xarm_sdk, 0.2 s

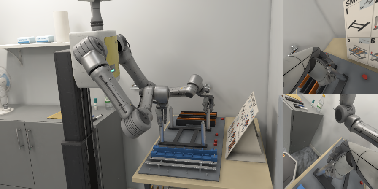R 340 117 140, 0 0 -100, -15 99 0, 20, tips 15 30 134, 26 64 135, 6 68 135, -11 61 131. L 615 346 143, 0 0 -100, -59 -81 0, 19, tips 15 -30 134, 26 -64 135, 6 -67 135, -11 -61 131. Base. Camera 578 -1435 687, -21 95 -23, 98 20 -6
right.set_servo_cartesian([340.0, 117.4, 140.4, 179.8, 0.0, -171.5])
right.set_gripper_position(162)
right.move_thumb(15.2, 30.3, 134.3)
right.move_index(25.5, 64.3, 134.9)
right.move_middle(5.9, 68.2, 134.8)
right.move_ring(-11.2, 61.5, 131.5)
left.set_servo_cartesian([614.7, 345.6, 142.9, -179.9, -0.2, -36.3])
left.set_gripper_position(157)
left.move_thumb(15.3, -30.4, 133.6)
left.move_index(26.2, -64.0, 135.0)
left.move_middle(6.2, -67.4, 135.0)
left.move_ring(-11.2, -61.0, 131.4)
base.move(0.0, 0.0, 0.0)

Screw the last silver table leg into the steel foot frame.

right.set_servo_cartesian([339.0, 117.2, 140.6, 179.7, 0.0, -171.5])
right.set_gripper_position(183)
right.move_thumb(15.2, 29.3, 133.3)
right.move_index(25.5, 68.3, 134.9)
right.move_middle(5.9, 71.2, 134.8)
right.move_ring(-11.2, 65.4, 131.5)
left.set_servo_cartesian([613.9, 346.5, 141.6, -179.9, -0.1, -36.3])
left.set_gripper_position(185)
left.move_thumb(15.3, -28.4, 133.6)
left.move_index(25.2, -67.0, 135.0)
left.move_middle(7.2, -70.4, 135.0)
left.move_ring(-11.2, -65.0, 131.4)
base.move(0.1, -0.2, 0.0)
